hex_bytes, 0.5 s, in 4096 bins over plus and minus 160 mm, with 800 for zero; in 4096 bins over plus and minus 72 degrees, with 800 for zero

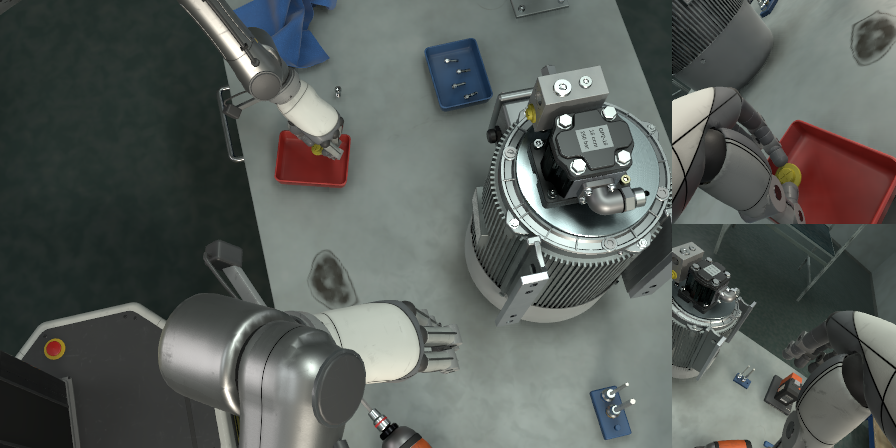R 3 816 157, 0 100 0, 98 0 22, 104, tips 9 -10 133, 25 112 135, 7 113 135, -11 113 131. L -85 1447 644, 6 100 1, -83 5 56, 9, tips 17 -32 122, 18 -67 124, 7 -48 72, -11 -45 64. Camera 1492, -4 94 33, 100 4 0

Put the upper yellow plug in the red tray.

80080080080080080000080080080080080080080080080080080080080380B84B800800800FFF800800800800800800800800800800800800
